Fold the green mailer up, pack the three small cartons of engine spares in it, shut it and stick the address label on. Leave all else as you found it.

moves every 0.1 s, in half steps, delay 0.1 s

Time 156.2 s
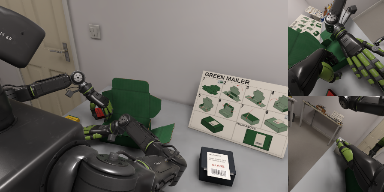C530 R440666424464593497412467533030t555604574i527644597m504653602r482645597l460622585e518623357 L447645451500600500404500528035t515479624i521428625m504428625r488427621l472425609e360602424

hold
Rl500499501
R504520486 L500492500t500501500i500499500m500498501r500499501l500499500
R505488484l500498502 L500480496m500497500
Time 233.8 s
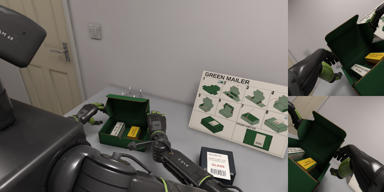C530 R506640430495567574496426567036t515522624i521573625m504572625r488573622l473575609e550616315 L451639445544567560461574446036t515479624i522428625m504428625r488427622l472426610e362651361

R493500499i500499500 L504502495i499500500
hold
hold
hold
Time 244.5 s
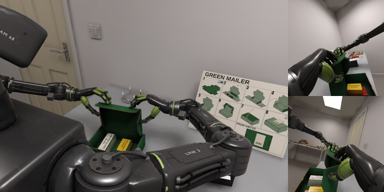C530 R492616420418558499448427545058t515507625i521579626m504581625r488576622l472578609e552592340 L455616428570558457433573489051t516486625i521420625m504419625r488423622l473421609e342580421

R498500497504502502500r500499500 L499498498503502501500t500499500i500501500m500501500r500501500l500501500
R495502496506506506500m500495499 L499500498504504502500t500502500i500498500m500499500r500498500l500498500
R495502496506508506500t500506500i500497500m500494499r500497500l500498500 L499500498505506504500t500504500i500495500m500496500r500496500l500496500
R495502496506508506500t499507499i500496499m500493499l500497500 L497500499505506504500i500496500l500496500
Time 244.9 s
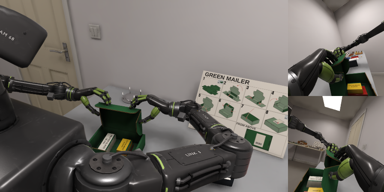C530 R492616420417556502451425544055t515509625i521577626m504580625r488575622l472577609e552593339 L455616428569559457432573491050t516486625i521421625m504419626r488424622l472422609e343580421

R495502496507506508500r500497500 L498500501506506503500
R495504496507506508500i500496499l500498500 L500500500506506503500
R495504491507506505500t500506500i500497500 L499500494508504502500
R494506490509502500500 L499502489509502500500t498500500
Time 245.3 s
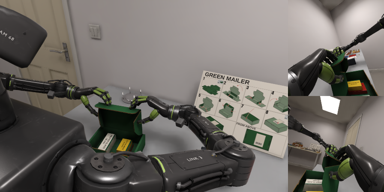C530 R491617419414551510457420542050t514511624i521575625m504577625r488571622l472573609e553597335 L455616428564563457429571498058t517490625i521417625m504416626r488420622l472419609e344578422

R493506488511500496500 L497504486512500498500
R495506487511500496500m500496500 L496504489511500496500m500501500
R495508487511500496500 L496504489510500497500t498499500
R493508488511500496500 L497504486510500497500t497498500
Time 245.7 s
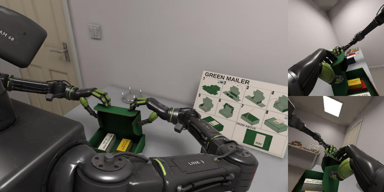C530 R490618417415551515456418536049t515512624i521575625m504578625r488571622l472573609e553598333 L454617426566565462431572504059t517490625i521417625m504415626r488420622l472419609e342578421

R495508487511500496500 L497504486511500496500
R495508487510500497500t500503500i500499500m500496499 L497504486511500496500m500502499
R494506490505500497500t500501500m500496499 L497504490508500498500t498498500
Rt499500500i500501500m500497499
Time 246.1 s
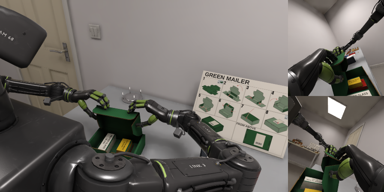C530 R490619415416552519455416530049t515513624i521575625m504578626r488571622l472573609e554599331 L453618424568566466433574509059t516490625i521417625m504415625r488420622l472419609e340579419

hold
Lm500503500
R497502499502500499500t500503500i500498500m500494499
R495506491510500497500t500504500i500496500m500493499 L499504489508502498500
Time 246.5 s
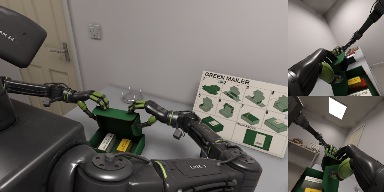C530 R489619415417552519454416529050t515512624i521576625m504579625r488571622l472573609e554599330 L453619423568566467433574510058t516489625i521417625m504415625r488420622l472419609e340579419

R493512479518500495500 L494510478518502495500
R491518473523500492500m500496500 L493514472524500493500m500504500
R490520471525500491500t500502500i500499500 L493518472526500492500m500503500r500499500l500499500
R491520473525500491500t500501500m500498500e504504479 L493518472526500492500
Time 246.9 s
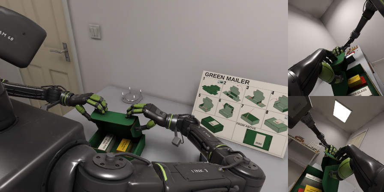C530 R488621411419553526450415517049t515513624i521575626m504578625r488571622l472573609e554600327 L452621419571567476437575520058t516489625i521417625m504415625r488420622l472418609e338581417

R492522474523500492500t500499500i500501500m500500499l500501500 L492520474525500495500
R492522477524500489500 L493522476525500495500
R492522477523502487500m500499500 L493524476525500495500
R493522476524502489500i500499500 L492522474525500495500
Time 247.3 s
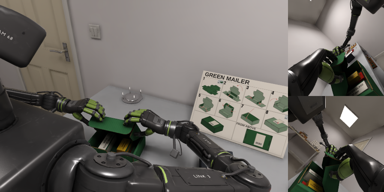C530 R487625406423553536444417502052t515512624i521577626m504580625r488571622l472574609e555602322 L450625415574566488441573534059t514490625i521417625m504415625r488420622l472418609e334583414

R494522478524500489500 L493524476528500496500m500503501
R494524481525500491500 L494526478527500494500t500498499
R495524482525500491500t500501500i500498500 L495524480524500493500
R495516487516500496500m500497500 L497516486516500496500t501498499
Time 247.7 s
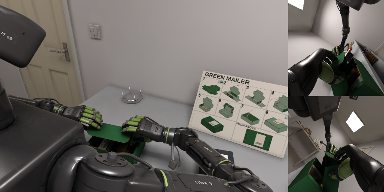C530 R486631401428551547437424486052t514511624i521577626m504580626r488571622l473574609e555605317 L449631410578562503444567549059t514490624i521417625m504415626r488420622l472418609e331587411

R497504495506500499500m500497499 Lt501498500
Rt501502500 L501500497
Ri500498499m500497499 Lm500503499
Lt501497501
R502500508t501503500 L505498509
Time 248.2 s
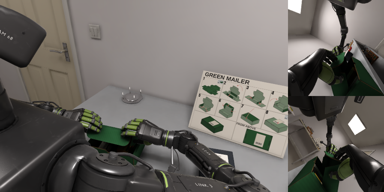C530 R485632401428550549436424484052t515511624i521576625m504579625r488571622l473574609e555605316 L448632410579562505445566551059t515491624i521417625m504416626r488420622l472418609e331588410

R507500521500502500500 L508498523500502500500
R507500528m500497500 L512498533500504500500t502497500
R508500530500502500500t501503500 L511500535m499502500
R508500530500504500500 L510500534500502500500m499501500
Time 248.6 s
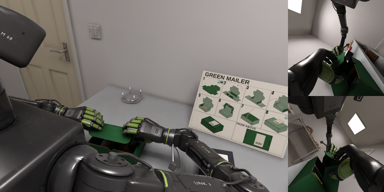C530 R487632406429550549436424485051t515511624i521575625m504579625r488571622l473574609e554606320 L450632415579562503446566552058t516490625i521417625m505417625r488420622l472418609e334588413

R507500528t501504500i500499500m500496499 L511498531500502500500
R507500528500502500500 L511498531500502500500
R507500528500502500500i499499501 L511498531500502500500
R507500528500504500500 L511498531500502500500m500501500
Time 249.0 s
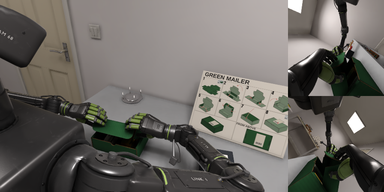C530 R489632412430550550436424486051t515512624i521576625m504579625r488571622l473574609e553606324 L452632422579562502447566552058t516490625i521417625m504416625r488420622l472418609e337588416

R508498530 L511498531500502500500t500498500e524494518
R508500530500504500500t501504500i500499500 L510498534500502500500m501500500
R507500528m500496500 L511498531500502500500
R505500518 L508498518
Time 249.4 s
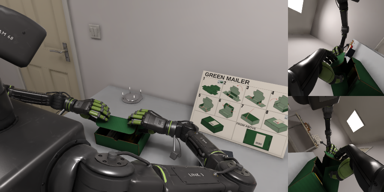C530 R491632419431550552436424488050t515512624i521576626m504579625r488571622l473574609e551607330 L455632430579562500448566553058t516490625i521417625m504416625r488420622l472418609e343587420

Lt499498500
Rm500495499 Lm500499500
hold
Ri501499499 Lm499500500
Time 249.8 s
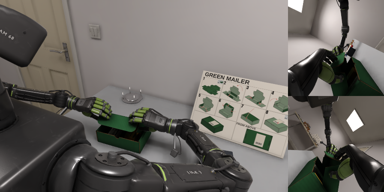C530 R491632421431550552436424488050t515512624i521576626m504579626r488571622l473574609e550607331 L455632432579562500448566554058t516490625i521417625m505416625r488420622l472418609e343587420

Rt501500500i501502499m500498499r500503500l500503500 Lt499501500i500496500m500497500r500495500l500496500
R501500497491502496500t501497500i501506499m501502499r500506500l500505500 L497496499502498503500t499507500i500492500m500493500r500488500l501491499
R502498496480504493500t501496500i500507500m501503500 L497494502503496510500t499508500i500492500m500493500
R502496496475506493500t501496500m501502500 L495494503504494511500t499508499
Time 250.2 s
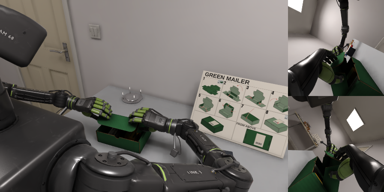C530 R491632421432552551435425490053t515511624i522578625m504580625r488574622l473577609e551606330 L455632432578563500447566554063t516492625i521414626m504413625r488415622l472413609e343587420

R503496498474506494500t501496500i500501500m500501500 L494494501505494513500t499505499r500498500l500499500
R503496498473506492500i500499500 L494494501505494513500l499499500
R503496498474504491500t499500500 L494492501504494511500t499501500l499498500
R503498498483504494500 L480482509504496507500t500498501
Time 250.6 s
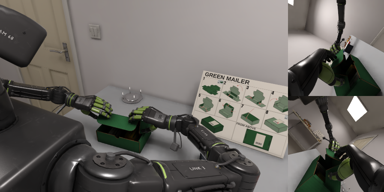C530 R493631420437566541431429509063t516506624i522582625m505586625r488577622l473579609e554599330 L454631433571571507438557553076t515500624i521409625m504409625r488408622l473408608e341581420

Rt499502500 L464468518502498503500
Rm499495500 L462462526497494506500
L470464528495490512500
Rm499494500 L483476519496492509500e492488493
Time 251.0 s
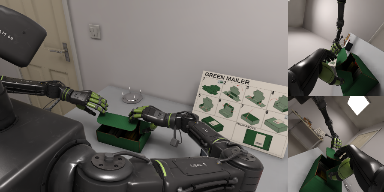C530 R493631420439569539430430514061t515508624i522581625m505587625r488577622l473579609e554597330 L447625438566574510432554550074t515498625i521409625m504409625r488408622l473408608e336576416

Rm499494500e500498504 Le496514493
Rm499493500 Le497528495
Le497530495
Rm500495500 Le497530495
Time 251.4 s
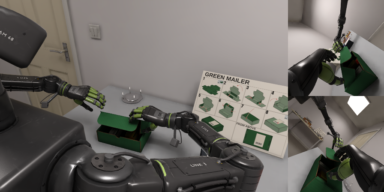C530 R493631420439569539430430514060t515508624i522581625m504584625r488577622l473579609e554597330 L445623440564576510430552548074t515498625i521409625m504409625r488408622l473408608e335580415

L501498497e497528495
L501496497500500500500e500530496
Le499530494
Le502532495
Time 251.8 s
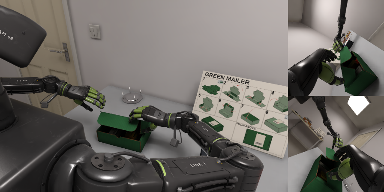C530 R493631420439569539430430514060t515508624i522581625m504584626r488577622l473579609e554597330 L445623440563577510429552548074t515498625i521409625m504409625r488408622l473408608e334586414

Le502530495
Le504532495
Rm500496499 Le503532494
Le505536493
